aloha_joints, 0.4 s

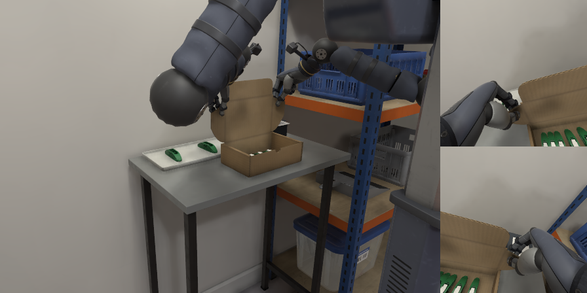R joints 13 12 -36 109 5 -68 45, 503 -14 170, 8 33 -94, 100 3 9, 0, tips 15 40 124, 24 53 125, 6 54 125, -10 40 59, -21 40 53. L joints -4 39 -27 128 -2 -72 78, 446 213 171, 23 -25 -94, -88 -46 -10, 0, tips 14 -38 124, 22 -50 125, 5 -52 125, -10 -41 60, -21 -40 54. Torso joints 854. Base. Camera -463 558 395, 88 -34 -33, -36 -93 0
[-0.067, 0.680, -0.467, 2.235, -0.037, -1.248, 1.355, 0.00, 0.014, -0.038, 0.124, 0.022, -0.050, 0.125, 0.005, -0.052, 0.125, -0.010, -0.041, 0.060, -0.021, -0.040, 0.054, 0.227, 0.216, -0.627, 1.908, 0.080, -1.190, 0.791, 0.00, 0.015, 0.040, 0.124, 0.024, 0.053, 0.125, 0.006, 0.054, 0.125, -0.010, 0.040, 0.059, -0.021, 0.040, 0.053, 0.854, 0.000, 0.000, 0.000]

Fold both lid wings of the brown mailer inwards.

[-0.020, 0.450, -0.424, 2.220, -0.117, -1.612, 1.562, 0.01, 0.017, -0.057, 0.117, 0.020, -0.040, 0.121, 0.005, -0.044, 0.120, -0.010, -0.042, 0.057, -0.021, -0.040, 0.052, 0.322, 0.195, -0.756, 1.897, -0.040, -1.484, 1.333, 0.00, 0.018, 0.057, 0.117, 0.022, 0.045, 0.122, 0.005, 0.044, 0.120, -0.011, 0.041, 0.057, -0.021, 0.041, 0.051, 0.854, 0.000, 0.000, 0.000]
